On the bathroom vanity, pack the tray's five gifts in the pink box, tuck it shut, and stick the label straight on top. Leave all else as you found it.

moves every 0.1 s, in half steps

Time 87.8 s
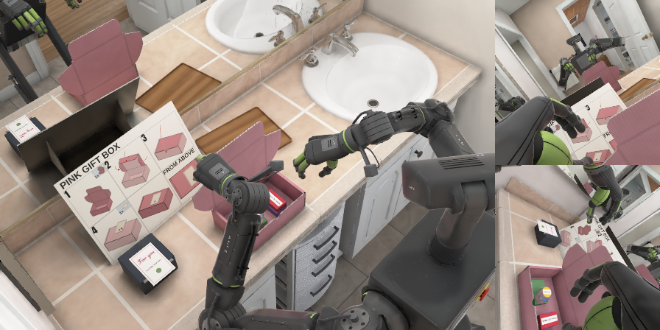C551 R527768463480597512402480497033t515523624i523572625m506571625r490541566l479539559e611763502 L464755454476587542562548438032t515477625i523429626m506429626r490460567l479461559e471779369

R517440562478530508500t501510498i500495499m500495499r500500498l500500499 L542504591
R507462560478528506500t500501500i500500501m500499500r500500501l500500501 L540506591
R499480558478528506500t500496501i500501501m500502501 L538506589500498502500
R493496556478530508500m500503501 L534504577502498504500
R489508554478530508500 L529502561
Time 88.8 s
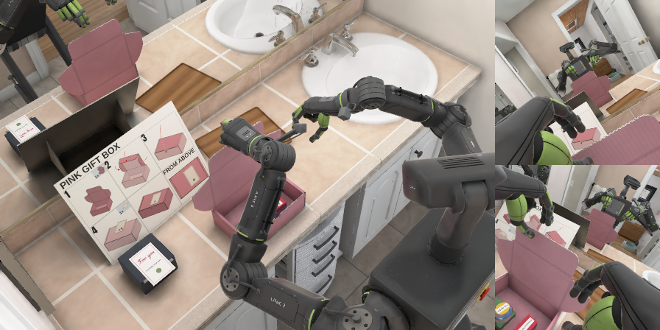C551 R522767495466593485421481558032t515523625i523571626m506571625r490541566l479539560e622768501 L476757483472586543561550439032t515477625i523429626m506429626r490460567l479461559e482776392

R477538558478530508500
R477538558478530508500
R475538558478530506500
R475538556478530506500
R477538554478530508500
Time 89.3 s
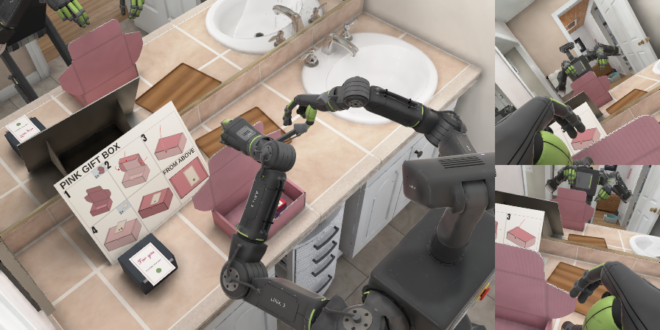C551 R515777511455586476441492581032t515523625i523571626m506571625r490541566l479539560e620774499 L476757483472586543561550439032t515477625i523429626m506429626r490460567l479461559e482776392

R479534550480528508500
R483528540484522506500
R490514522492512502500
hold
hold
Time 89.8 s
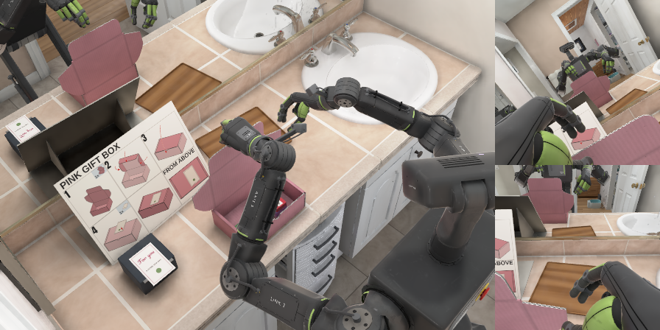C551 R511784520448581473455501589032t515523625i523571626m506571625r490541566l479539560e616777498 L476757483472586543561550439032t515477625i523429626m506429626r490460567l479461559e482776392

hold
hold
hold
R498496496 L498498496
hold
L498498496
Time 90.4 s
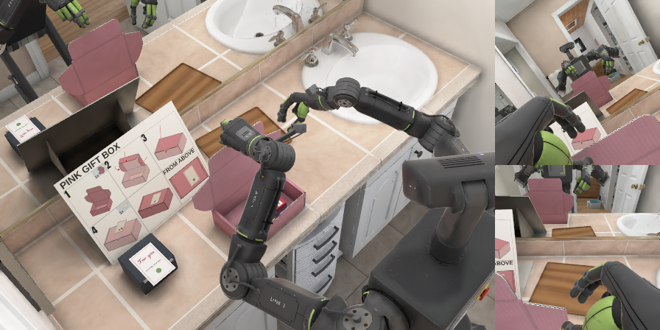C551 R511783520448581474455500589032t515523625i523571626m506571625r490541566l479539560e616777498 L476757483472586543561550439032t515477625i523429626m506429626r490460567l479461559e482776392

hold
hold
L488522504t500494500i500507500m500506500
L478544510e496516486
R500498496 L480548508i500507500m500506500e498522484
L490536504500500500500t500495500i500507500m500506500e502520490
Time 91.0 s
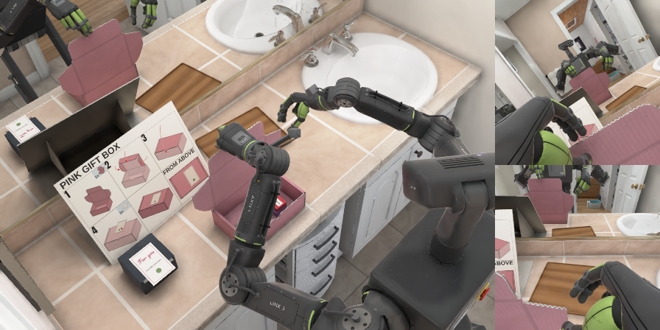C551 R511783520448581474455500589032t515523625i523571626m506571625r490541566l479539560e616777498 L473764485472586543561550439021t515472625i523436626m506435626r490460567l479461559e482779389

L498518500t500496500i500507500m500506500
Lt500496500i500508500m500506500
L500498496t500495500i500508499m500506499
Lt500495500i500508499m500506500
Lt499495500m500506500
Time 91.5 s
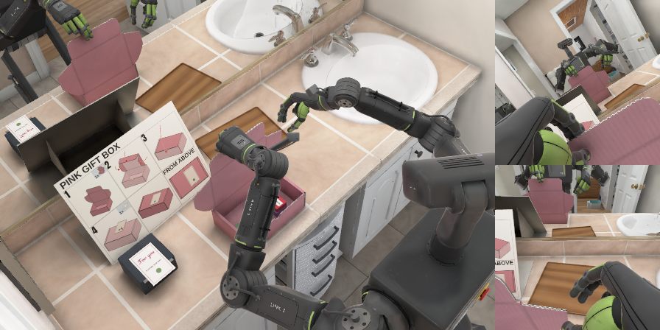C551 R511783520448581474455500589032t515523625i523571626m506571625r490541566l479539560e616777498 L472767485472586543561550439005t516466625i524446626m506444625r490460567l479461559e482781388

Lt499499500i500501500m500505500
Lt500494498i499504498m500501498r500500499
L502500496502500502500t501486495i498508497m500503497r500500497l500500498
L506500490508500508500t502479491i497511495m499507495l500500497
L512500484516500516500t502479492i497511496m499508496r500500497
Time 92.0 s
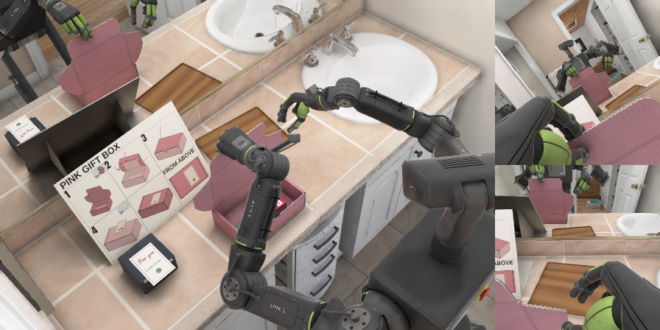C551 R511783520448581474455500589032t515523625i523571626m506571625r490541566l479539560e616777498 L473767485470584544560553440000t515463624i524448626m506448624r490460564l479461558e482782387

L516502480524500522500i497512495r500500497l501500497
L518504478528500525500r500500497
L520508476527500527500t502479492r500500497l501499498
L525514474525500527500r500500497l500500498
L525518474522500522500e509540458
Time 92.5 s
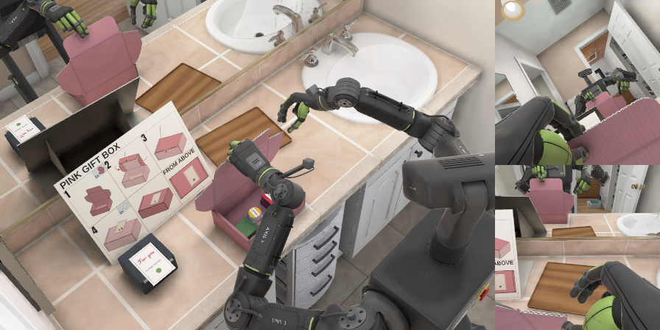C551 R511783520448581474455500589032t515523625i523571626m506571625r490541566l479539560e616777498 L477769480453564561545577455000t515463624i525448626m505449624r490460560l479460554e483794377

L520524476520500520500r500499497l500500498e509534460
L518530478516500518500
L516536480514500514500
L512544486512500512500t502481493i496513495r500499499l500499499
L508548490510500510500
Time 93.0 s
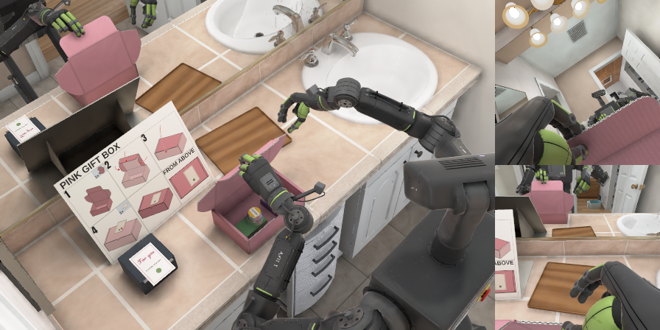C551 R511783520448581474455500589032t515523625i523571626m506571625r490541566l479539560e616777498 L483773474445545570532589468000t516459623i525447626m506447625r490459557l479460552e487803368

L504552494506500508500t502485494i495515494m500510495r499499499l500499499
L502550496504500506500
L500536498502500504500
Lt502482492i497513494m499508496r500498499l500499500
L498512500498498498500
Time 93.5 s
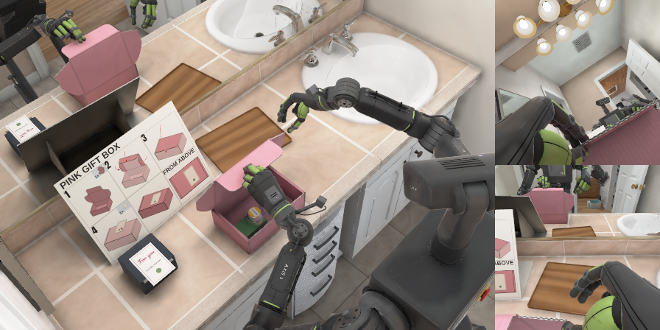C551 R511783520448581474455500589032t515523625i523571626m506571625r490541566l479539560e616777498 L484781473443537573526593473000t515462624i523448626m506447624r490458556l478459551e490808363

hold
hold
L496514498t503485495i499509497m500506498
L498520496498500498500t501495499i500503499m500502499
L500524496498500500500t500501500i500499500m500499500
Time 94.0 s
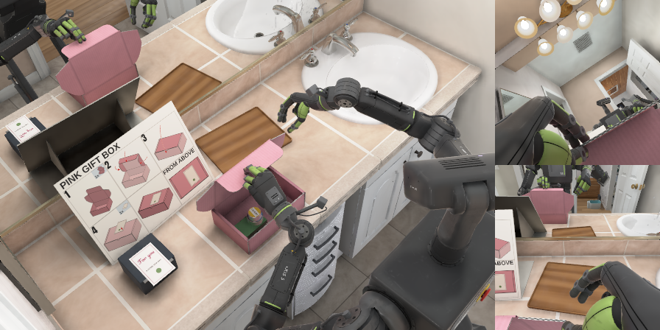C551 R511783520448581474455500589032t515523625i523571626m506571625r490541566l479539560e616777498 L485782473443537573526593474000t515463624i524448626m506447624r490457556l478458551e490808363

L500524496500498500500t500503500i499497500m500497500
L498526496502498500500t500505500i499495500m500496500e502504494
L498528498502498502500t500516500i499486499m500485500r500502503l501502502
L496528500504500504500t500513500i500482498m500484499r500501503l500501503
L496528500506500506500t500508500i500484497m499486499r500502506l501502506
